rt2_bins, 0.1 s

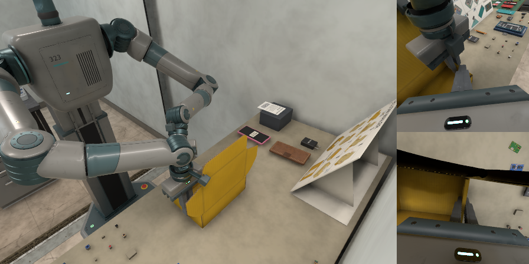R 652 -3 32, 1 -1 -100, -6 -100 1, 9. L 606 6 89, 52 -59 -62, -75 -66 0, 0. Base. Camera 1050 -301 715, -58 56 -60, 73 68 -8

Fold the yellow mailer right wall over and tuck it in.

0 128 129 132 128 128 128 218 127 128 139 128 128 128 255 128 128 128
